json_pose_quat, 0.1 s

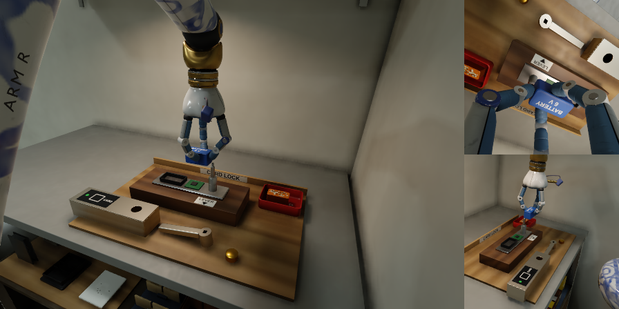R 535 -40 178, 0 -1 -100, 16 99 -1, 27, tips 0 -19 145, 20 11 146, -20 11 146. Camera 56 -186 411, 89 15 -43, 19 -98 4
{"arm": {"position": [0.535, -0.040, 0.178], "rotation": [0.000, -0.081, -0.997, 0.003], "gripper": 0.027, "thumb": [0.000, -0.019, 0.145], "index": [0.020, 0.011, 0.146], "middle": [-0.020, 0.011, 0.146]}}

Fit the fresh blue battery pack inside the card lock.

{"arm": {"position": [0.563, 0.014, 0.167], "rotation": [-0.004, -0.081, -0.997, -0.002], "gripper": 0.012, "thumb": [0.000, -0.011, 0.141], "index": [0.006, 0.006, 0.140], "middle": [-0.006, 0.005, 0.140]}}
